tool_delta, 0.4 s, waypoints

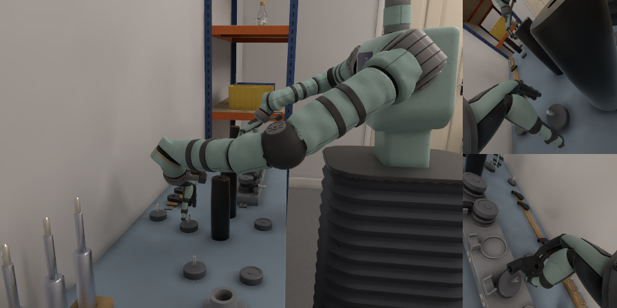R 72 333 1392, 0 100 0, -97 0 -25, 33, tips 13 16 104, 18 61 105, 3 62 105. L -111 393 911, 0 100 0, -15 0 -99, 80, tips 13 8 104, 18 -83 106, 3 -87 105. Base. Camera 451, 0 25 97, 100 -1 0

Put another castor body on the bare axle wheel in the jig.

R501494507500500501485t502521495i499486497m500493498 L500500500500500500501t500499500i500497499m500499499
